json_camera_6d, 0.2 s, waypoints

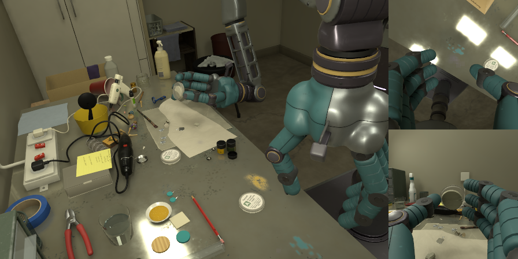R -37 -140 1098, -84 4 -54, -50 -44 75, 55, tips 0 -43 232, 37 35 234, 0 40 235, -37 34 234. L 237 116 564, 11 83 55, -85 -21 49, 76, tips 0 54 232, 37 -50 235, 0 -51 235, -37 -50 234. Camera 610, -10 -83 -55
{"right": {"position": [-0.037, -0.140, 1.098], "rotation": [0.206, -0.897, -0.391, -0.496, -0.440, 0.748], "gripper": 0.055, "thumb": [0.000, -0.043, 0.232], "index": [0.037, 0.035, 0.234], "middle": [0.000, 0.040, 0.235], "ring": [-0.037, 0.034, 0.234]}, "left": {"position": [0.237, 0.116, 0.564], "rotation": [-0.520, 0.516, -0.681, -0.847, -0.213, 0.486], "gripper": 0.076, "thumb": [0.000, 0.054, 0.232], "index": [0.037, -0.050, 0.235], "middle": [0.000, -0.051, 0.235], "ring": [-0.037, -0.050, 0.234]}}

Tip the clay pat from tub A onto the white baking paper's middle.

{"right": {"position": [-0.038, -0.147, 1.094], "rotation": [0.249, -0.896, -0.367, -0.481, -0.443, 0.756], "gripper": 0.040, "thumb": [0.000, -0.040, 0.231], "index": [0.037, 0.035, 0.234], "middle": [0.000, 0.035, 0.234], "ring": [-0.037, 0.034, 0.234]}, "left": {"position": [0.237, 0.117, 0.564], "rotation": [-0.520, 0.516, -0.680, -0.848, -0.214, 0.486], "gripper": 0.076, "thumb": [0.000, 0.053, 0.232], "index": [0.037, -0.050, 0.235], "middle": [0.000, -0.050, 0.235], "ring": [-0.037, -0.050, 0.234]}}
